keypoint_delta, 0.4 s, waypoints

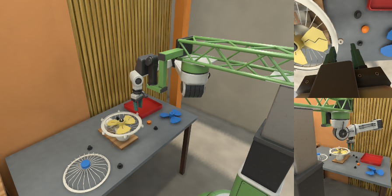R -72 663 1073, 0 100 0, 59 0 81, 40. Base. Camera 873, 0 48 88, 100 1 0

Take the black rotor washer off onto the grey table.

R391494392502500503497500495 B500500500
